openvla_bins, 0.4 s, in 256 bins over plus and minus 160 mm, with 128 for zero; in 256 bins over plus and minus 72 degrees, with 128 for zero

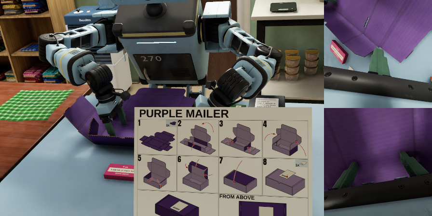R -156 75 1344, 28 87 41, -26 48 -84, 95. L 104 77 1181, -48 70 53, 88 39 27, 0. Base. Camera 695, -10 -88 -47

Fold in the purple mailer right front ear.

128 128 128 128 128 128 222 98 161 109 119 140 146 0 128 128 128
